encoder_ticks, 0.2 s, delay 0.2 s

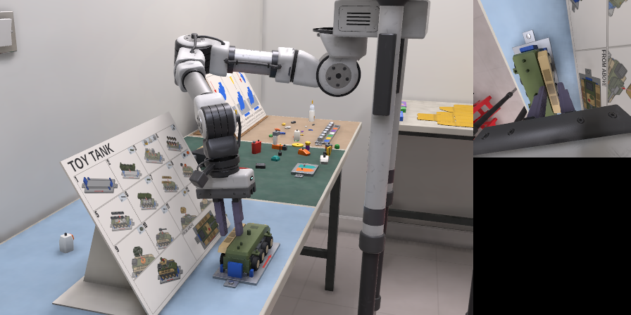R joints -12 97 -103 116 -82 70 34, 367 409 65, -14 0 -99, 99 3 -14, 22. Torso joints 658. Base. Camera 5 1373 520, 33 -90 -28, -94 -34 1
1906,3157,879,3369,1112,2849,2431,22,658,0,0,2048

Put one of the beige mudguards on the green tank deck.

1903,3171,883,3373,1112,2859,2440,22,658,0,0,2048
